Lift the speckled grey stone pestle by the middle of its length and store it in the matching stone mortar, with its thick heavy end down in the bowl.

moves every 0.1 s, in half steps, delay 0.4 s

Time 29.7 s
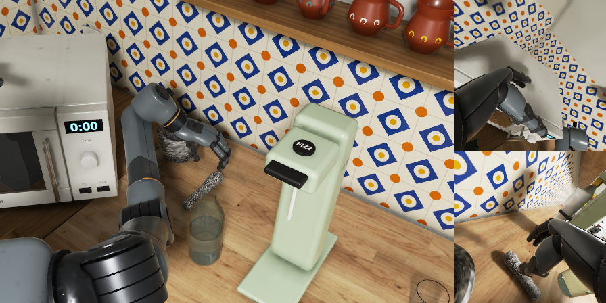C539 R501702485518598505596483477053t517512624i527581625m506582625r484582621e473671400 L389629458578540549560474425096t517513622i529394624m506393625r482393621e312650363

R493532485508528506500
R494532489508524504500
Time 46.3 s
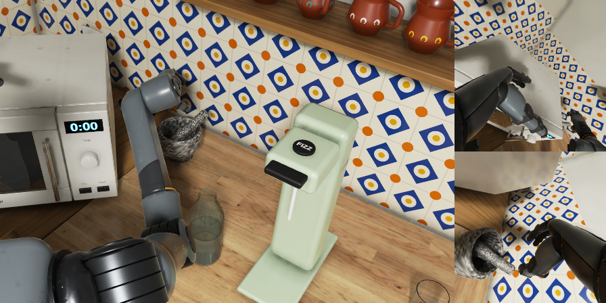C539 R480678517548573548447480582054t517511623i527582624m506582625r484582621e484678394 L389628458578540549560474425096t517513622i529394624m506393625r482393621e312650363

done
